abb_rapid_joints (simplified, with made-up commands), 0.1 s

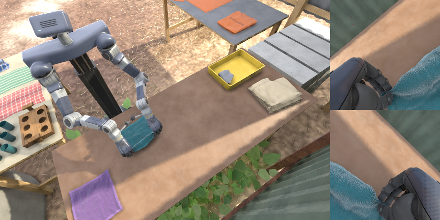R joints 0 51 -47 58 13 -65 37, 643 0 859, 1 0 -100, 99 11 1, 2, tips 15 42 122, 21 59 125, 4 58 125, -12 54 122, -28 56 110. L joints 35 41 -56 79 17 -67 27, 617 208 860, 4 0 -100, -100 -7 -4, 0, tips 16 -42 122, 21 -57 125, 4 -56 124, -13 -52 122, -27 -54 109. Torso joints 597. Base. Camera 1148 82 1959, -50 22 -84, 52 85 -9
T_ROB_R: MoveAbsJ [-0.2,50.7,-47.3,58.2,13.4,-64.9,36.8], v10, fine, tool0;
T_ROB_R: g_MoveTo 1.8;
T_ROB_R: Set_thumb [15.5,41.9,122.4];
T_ROB_R: Set_index [21.1,59.2,125.3];
T_ROB_R: Set_middle [4.0,58.2,124.5];
T_ROB_R: Set_ring [-12.5,54.1,121.7];
T_ROB_R: Set_little [-27.8,56.2,109.5];
T_ROB_L: MoveAbsJ [34.7,41.3,-55.8,78.5,17.1,-66.7,27.1], v10, fine, tool0;
T_ROB_L: g_MoveTo 0.0;
T_ROB_L: Set_thumb [16.0,-42.1,122.5];
T_ROB_L: Set_index [21.0,-57.4,125.4];
T_ROB_L: Set_middle [4.4,-56.4,124.4];
T_ROB_L: Set_ring [-12.7,-51.7,121.9];
T_ROB_L: Set_little [-27.4,-54.1,109.2];
Set_torso [596.7];
Set_base [0.0,0.0,0.0];

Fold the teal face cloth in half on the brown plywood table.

T_ROB_R: MoveAbsJ [1.3,49.0,-47.8,62.9,11.8,-66.9,37.6], v200, fine, tool0;
T_ROB_R: g_MoveTo 0.0;
T_ROB_R: Set_thumb [16.6,50.1,119.3];
T_ROB_R: Set_index [20.2,51.6,123.2];
T_ROB_R: Set_middle [4.1,55.8,123.6];
T_ROB_R: Set_little [-27.7,56.5,109.5];
T_ROB_L: MoveAbsJ [36.3,39.5,-56.3,82.4,15.6,-67.9,27.3], v200, fine, tool0;
T_ROB_L: Set_thumb [16.0,-50.0,119.5];
T_ROB_L: Set_index [20.5,-49.3,122.5];
T_ROB_L: Set_middle [3.7,-54.6,123.7];
T_ROB_L: Set_ring [-12.7,-51.6,121.9];
T_ROB_L: Set_little [-27.3,-54.1,109.2];
Set_base [0.0,-0.1,0.0];
